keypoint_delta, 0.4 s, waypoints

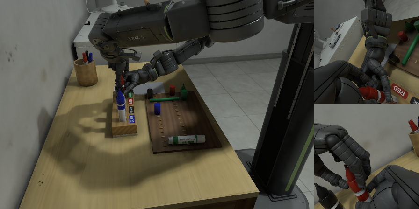R -122 367 652, -34 33 -88, -94 -1 35, 5, tips 14 27 104, 14 50 105, 6 38 52, -9 36 47, -19 35 43. L -120 325 653, -16 99 3, -17 0 -99, 20, tips 12 -24 105, 20 -56 106, 5 -57 107, -8 -35 47, -18 -35 42. Base. Camera 1195, -1 54 84, 100 1 0

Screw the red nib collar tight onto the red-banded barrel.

R501500501496501501505501498t502517493i503482492m500500500r500500500l500500500 L485497504568505497495503489t500503500i499496499m500497499r500500500l500500501
